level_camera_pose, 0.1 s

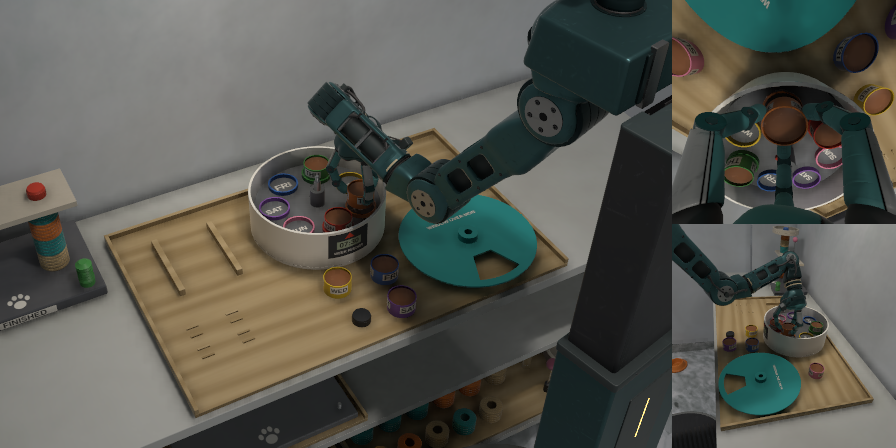R 54 1213 1461, 5 100 -5, -71 0 -71, 50, tips 0 -32 152, 29 17 152, -29 17 152. Base. Camera 1333, 0 67 74, 100 0 0
R514803615505600495429500429050t500500500i500500500m500500500 B500500500

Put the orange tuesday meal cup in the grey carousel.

R514806615506600496429501429035t500510497i486493495m513492496
